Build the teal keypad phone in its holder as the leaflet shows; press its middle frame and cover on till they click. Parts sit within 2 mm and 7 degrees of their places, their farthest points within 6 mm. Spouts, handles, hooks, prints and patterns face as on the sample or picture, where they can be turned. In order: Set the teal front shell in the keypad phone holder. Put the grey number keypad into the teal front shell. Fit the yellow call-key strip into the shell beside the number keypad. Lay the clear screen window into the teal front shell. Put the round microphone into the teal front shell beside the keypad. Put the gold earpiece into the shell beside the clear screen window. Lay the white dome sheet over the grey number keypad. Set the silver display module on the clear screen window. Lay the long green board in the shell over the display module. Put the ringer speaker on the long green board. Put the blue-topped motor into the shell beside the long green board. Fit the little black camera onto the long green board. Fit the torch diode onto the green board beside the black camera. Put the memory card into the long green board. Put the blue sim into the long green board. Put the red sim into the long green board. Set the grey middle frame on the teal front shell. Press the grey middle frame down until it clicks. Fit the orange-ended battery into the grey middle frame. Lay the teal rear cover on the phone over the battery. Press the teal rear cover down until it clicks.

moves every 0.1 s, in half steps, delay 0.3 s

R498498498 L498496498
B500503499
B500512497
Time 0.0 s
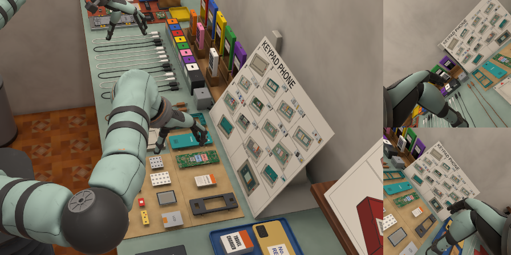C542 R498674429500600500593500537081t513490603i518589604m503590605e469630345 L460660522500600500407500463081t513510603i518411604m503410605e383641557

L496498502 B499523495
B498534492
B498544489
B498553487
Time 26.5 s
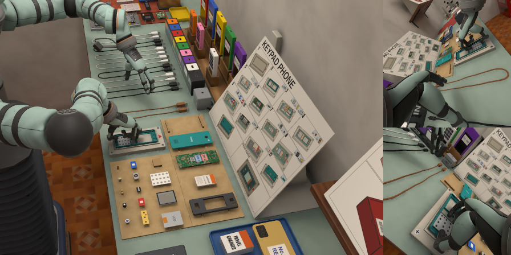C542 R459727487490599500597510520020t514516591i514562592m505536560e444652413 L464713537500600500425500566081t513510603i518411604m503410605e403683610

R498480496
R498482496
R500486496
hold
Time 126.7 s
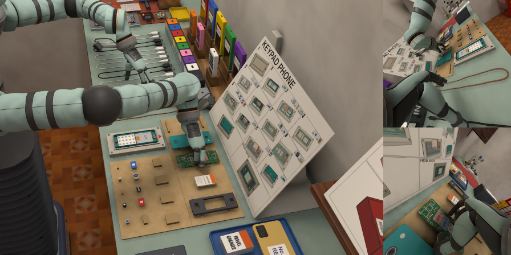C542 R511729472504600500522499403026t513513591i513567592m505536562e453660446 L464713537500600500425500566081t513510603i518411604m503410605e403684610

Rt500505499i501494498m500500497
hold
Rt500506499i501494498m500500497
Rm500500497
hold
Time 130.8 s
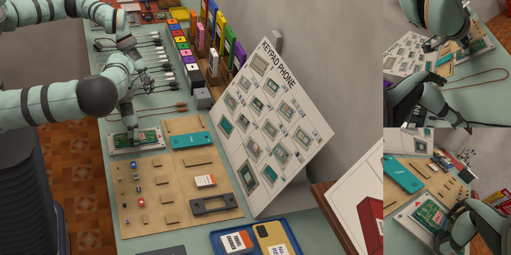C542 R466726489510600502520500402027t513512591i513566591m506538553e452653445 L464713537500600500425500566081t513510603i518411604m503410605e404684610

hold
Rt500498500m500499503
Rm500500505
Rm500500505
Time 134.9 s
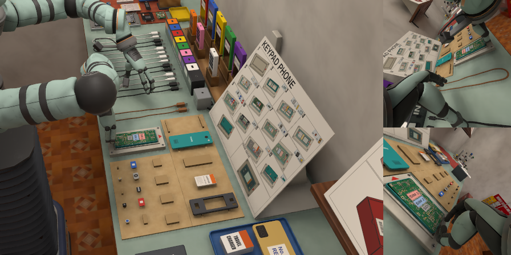C542 R450724485501600495524495403003t515526591i516546592m506537562e451651445 L464713537500600500425500566081t513510603i518411604m503410605e404684610

Rt500504500
Rt500504500
Rt500505500
Rt500505500
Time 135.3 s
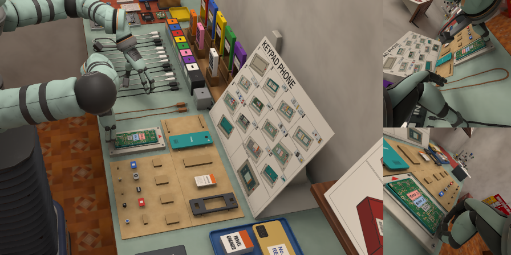C542 R450724485501600495524495403000t515531591i516542591m506537562e451651445 L464713537500600500425500566081t513510603i518411604m503410605e404684610

Rt500502499i500498499
Rt500502498i500497499m500500498
Rt501502498m500500497
R498502500
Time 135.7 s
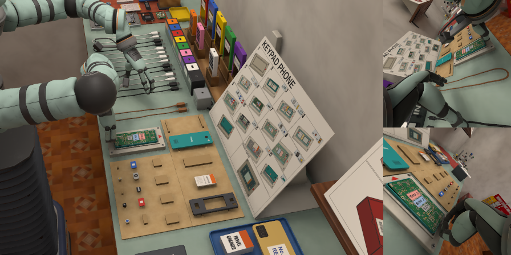C542 R450724485501600495524495403000t514534591i516543592m506537562e451651445 L464713537500600500425500566081t513510603i518411604m503410605e404684610

R498506500m500500497
R500506498
R500504498
Rt500502498
hold
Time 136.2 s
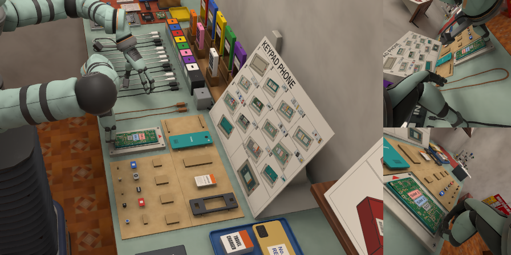C542 R450725485501600495524495403000t515533591i516542592m506537558e451652445 L464713537500600500425500566081t513510603i518411604m503410605e404684610

hold
R500496500
Ri501499499
R500498500t501502499
R502498500
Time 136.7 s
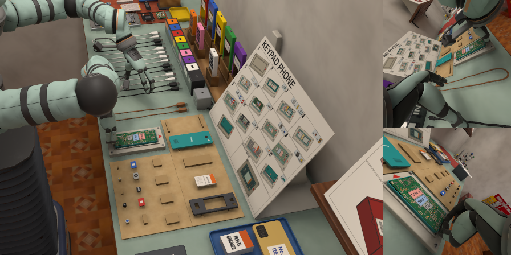C542 R450726485501600495524495403000t514533590i516542592m506537558e451652445 L464713537500600500425500566081t513510603i518411604m503410605e404684610

hold
R500496500
R502498500
hold
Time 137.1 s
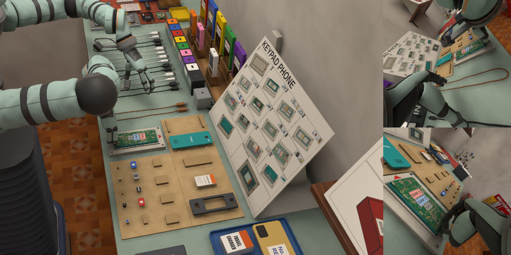C542 R451726485501600495524495403000t515533590i517542591m506537557e451652445 L464713537500600500425500566081t513510603i518411604m503410605e404684610

hold
R496496498
hold
R498492498
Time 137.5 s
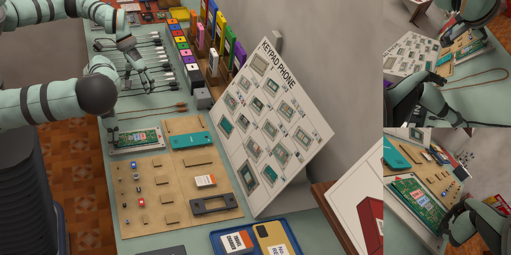C542 R451726485501600495524495403000t515533590i517542591m506537557e451652446 L464713537500600500425500566081t513510603i518411604m503410605e404684610

R498486498
R490478497
R484474495
R488482497
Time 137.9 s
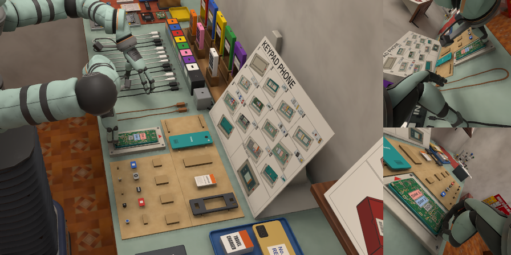C542 R451725485501600495524495403000t515533590i517542591m506537557e451651445 L464713537500600500425500566081t513510603i518411604m503410605e404684610

R496492498500502500500
hold
hold
R518498504
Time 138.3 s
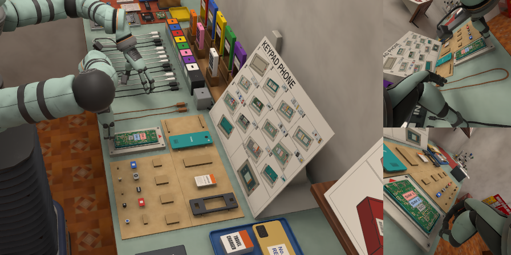C542 R449722485501600495524495403000t515533590i517542591m506537557e451649445 L464713537500600500425500566081t513510603i518411604m503410605e404684610

R543500510
R570504516e503512514
R590506522
R600506523
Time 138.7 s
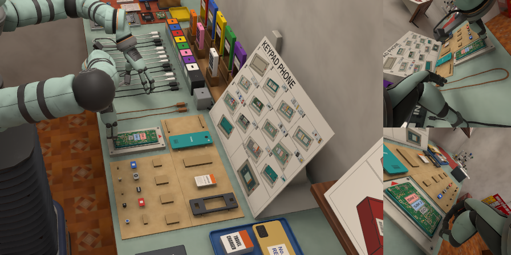C542 R454722486501600495523495403000t515533590i517542591m506537557e451649445 L464713537500600500425500566081t513510603i518411604m503410605e404684610

R598504521
R578504517
R551502512
R525498506
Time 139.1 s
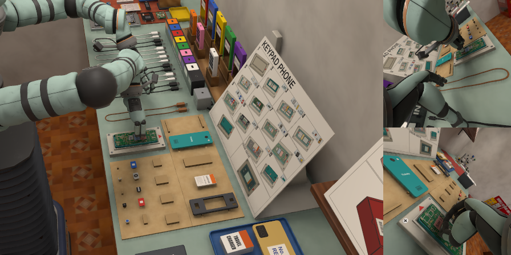C542 R475724491500600495523495403000t515533590i517542591m506537557e451651452 L465713537500600500425500566081t513510603i518411604m503410605e404684610

hold
hold
hold
R498504498
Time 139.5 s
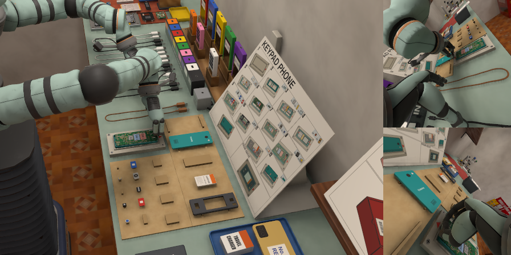C542 R482724493501600495523495403000t515533590i517542591m506537557e451652455 L464713537500600500425500566081t513510603i518411604m503410605e403684610

R498508498
R498506500
R498502500
hold
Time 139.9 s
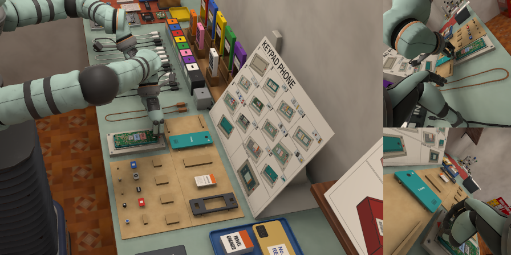C542 R482726493501600495523495403000t515533590i517542591m506537557e451653455 L464713537500600500425500566081t513510603i518411604m503410605e403684610

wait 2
R496496498
R494496497
hold
R496498498
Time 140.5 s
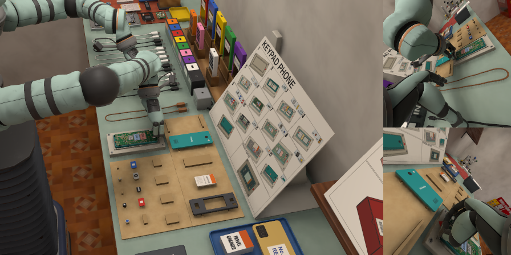C542 R482726493501600495523495403000t515533590i517542591m506537557e451654455 L464713537500600500425500566081t513510603i518411604m503410605e403684610

R496498498
R494498499
hold
R496496498
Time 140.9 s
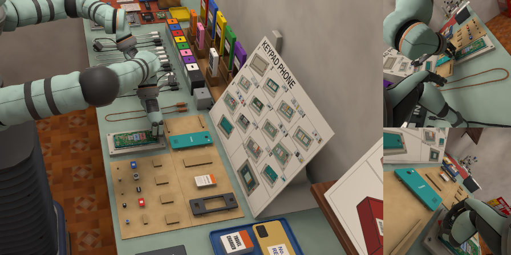C542 R482726493501600495523495403000t515533590i517542591m506537557e451654454 L464713537500600500425500566081t513510603i518411604m503410605e403684610

R496496496
hold
hold
hold
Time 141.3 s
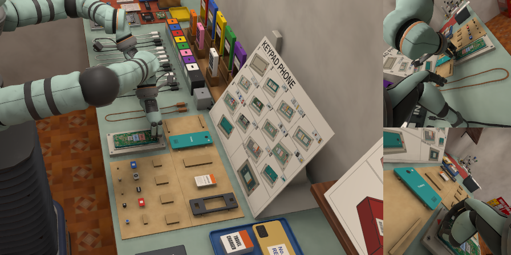C542 R481726492501600495523495403000t515533590i517542591m506537557e451653454 L464713537500600500425500566081t513510603i518411604m503410605e403684610

R498496500
R498492500
R496486498
R490478495
R484474495
R486482497
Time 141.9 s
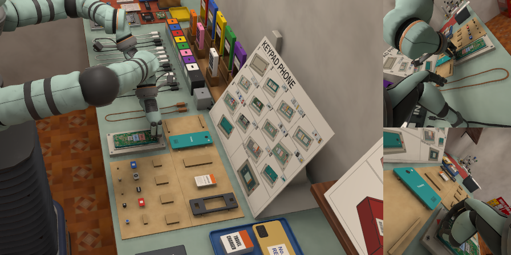C542 R481725493501600495523495403000t515533590i517542591m506537557e451652454 L464713537500600500425500566081t513510603i518411604m503410605e403684610

R494492499
R498496498
hold
R496498498
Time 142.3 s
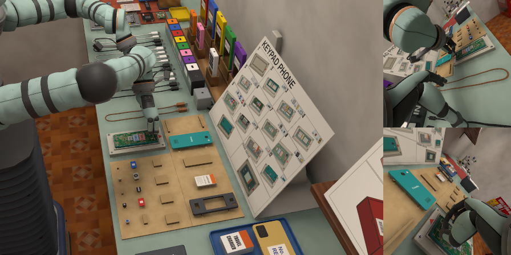C542 R478722492501600495523495403000t515533590i517542591m506537557e451650453 L464713537500600500425500566081t513510603i518411604m503410605e403684610

R479498494
R461500489
R438502485
R418506481e504510476
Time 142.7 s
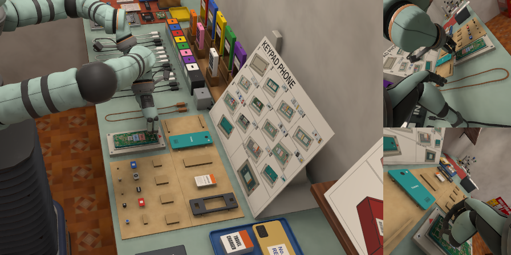C542 R477722492501600495523495403000t515533590i517542591m506537557e450649452 L464713537500600500425500566081t513510603i518411604m503410605e403684610

R412506478e504512476
R414504477e503510484
R432504482t500502499e503512490
R453502488
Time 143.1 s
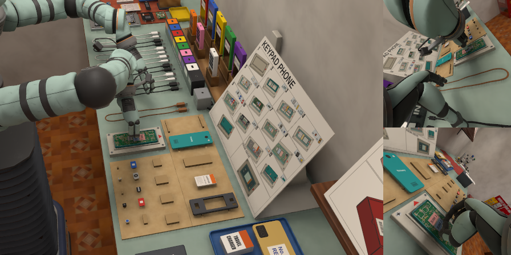C542 R461723488502600495524495403000t515533590i517542591m506537557e451650447 L464713537500600500425500566081t513510603i518411604m503410605e403684610

R475500494
hold
R498498500500500500500
hold
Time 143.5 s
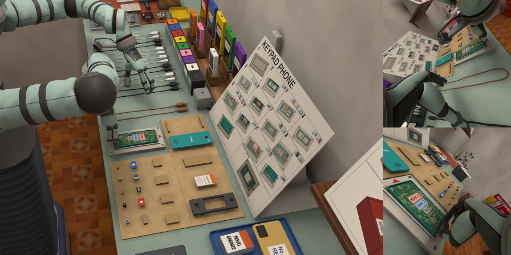C542 R450724485501600495523495403000t515533590i517542591m506537557e451651445 L464713537500600500425500566081t513510603i518411604m503410605e404684610

R498498498
R498502498
R498506498
R498506500
R498502500
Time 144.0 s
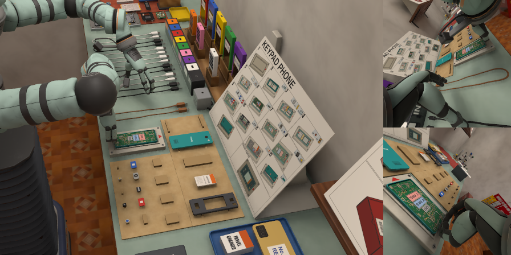C542 R450725485501600495523495403000t514533590i517542591m506537557e451652445 L464713537500600500425500566081t513510603i518411604m503410605e404684610

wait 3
R500498500
R502498500
hold
R502498500
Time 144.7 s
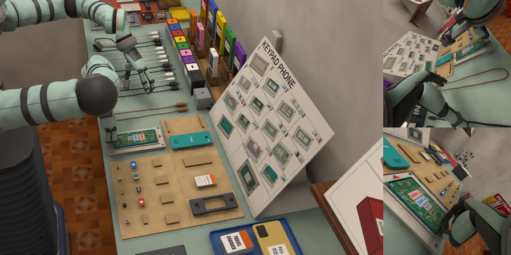C542 R450726485501600495523495403000t514533590i517542591m506537557e452653445 L464713537500600500425500566081t513510603i518411604m503410605e403684610

hold
hold
hold
hold
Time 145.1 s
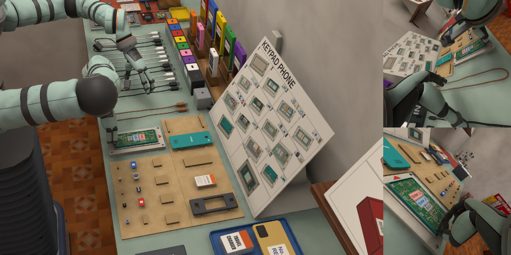C542 R451726485501600495523495403000t514533590i517542591m506537557e452653445 L464713537500600500425500566081t513510603i518411604m503410605e403684610

R496496498
R498492498
R498486500
R492478499
R484474495
R488480495
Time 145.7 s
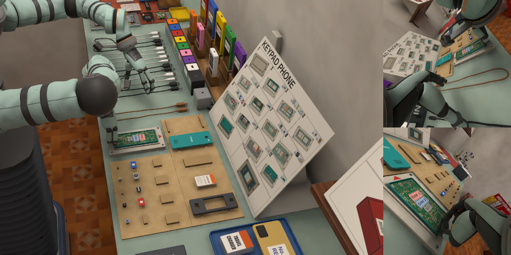C542 R451725485501600495523495403000t514533590i517542591m506537557e451652445 L464713537500600500425500566081t513510603i518411604m503410605e403684610

hold
R498498498
hold
hold
